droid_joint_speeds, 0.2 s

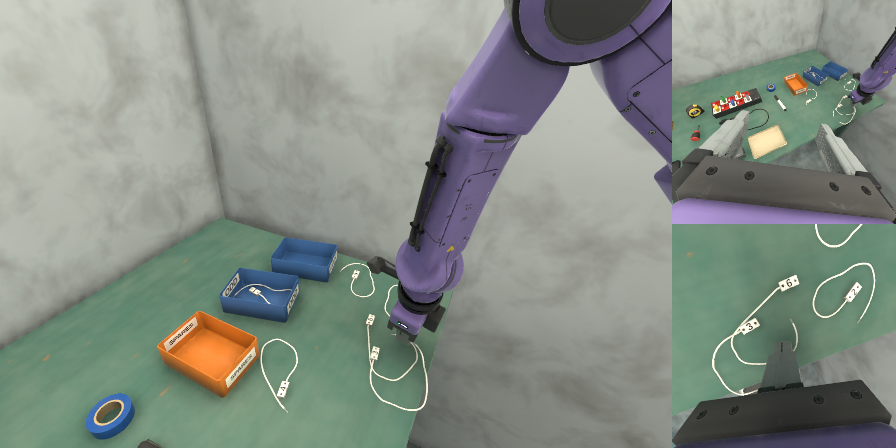R joints 133 10 -28 129 53 -2 147, 309 -451 47, -3 -22 -97, -70 -69 18, 0. L joints 127 51 71 121 101 34 -15, 488 6 403, 40 -75 -52, -92 -36 -19, 94. Torso joints 778. Camera 516 -59 540, -16 -85 -51, -98 18 0

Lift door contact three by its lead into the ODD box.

[0.09, -0.62, 0.16, 0.31, 0.38, 0.46, 0.34, 1.00, 0.00, 0.01, 0.00, 0.00, 0.00, 0.00, -0.01, 0.00, 0.000]
